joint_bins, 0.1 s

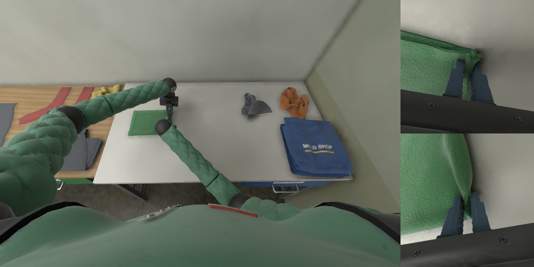R joints 12 -5 -44 90 -13 -75 48, 670 201 840, 50 10 -86, 0 -99 -12, 13. L joints 54 31 -79 75 60 -83 46, 815 206 837, -9 13 -99, 1 -99 -13, 12. Torso joints 931. Base. Head 0 58. Camera 131 4 1675, 52 0 -85, 0 -100 0

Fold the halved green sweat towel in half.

128 128 128 127 128 129 128 15 128 129 128 129 128 128 128 14 128 128 128 128 128 128
